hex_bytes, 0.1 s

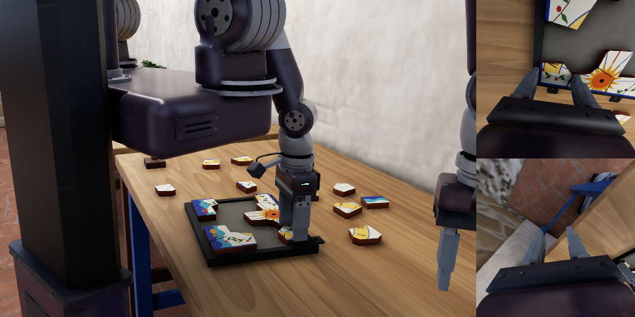R 273 288 464, -1 100 0, -95 -1 32, 43. L 113 390 824, 0 100 0, -26 0 96, 64. Base. Camera 431, 0 29 96, 100 -1 0

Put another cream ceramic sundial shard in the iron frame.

79A81D81A7FC7FF8553EB8047F77BB80080080030A800800800
